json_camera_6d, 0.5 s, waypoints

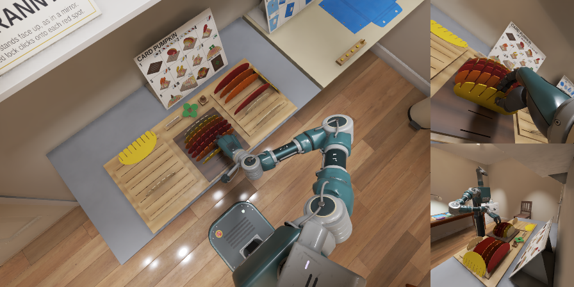R 23 13 997, -20 3 98, -56 -83 -9, 16, tips 15 31 125, 24 61 126, 6 62 126, -10 41 62, -22 40 56. Base. Camera 1082, 1 -28 -96
{"arm": {"position": [0.023, 0.013, 0.997], "rotation": [-0.807, 0.562, -0.180, -0.555, -0.826, -0.093], "gripper": 0.016, "thumb": [0.015, 0.031, 0.125], "index": [0.024, 0.061, 0.126], "middle": [0.006, 0.062, 0.126], "ring": [-0.010, 0.041, 0.062], "little": [-0.022, 0.040, 0.056]}, "base": [0.000, 0.000, 0.000]}

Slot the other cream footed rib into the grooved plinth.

{"arm": {"position": [0.020, 0.008, 0.975], "rotation": [-0.807, 0.563, -0.180, -0.555, -0.826, -0.093], "gripper": 0.016, "thumb": [0.015, 0.031, 0.125], "index": [0.024, 0.062, 0.126], "middle": [0.006, 0.063, 0.126], "ring": [-0.010, 0.041, 0.063], "little": [-0.021, 0.040, 0.059]}, "base": [0.000, 0.000, 0.000]}
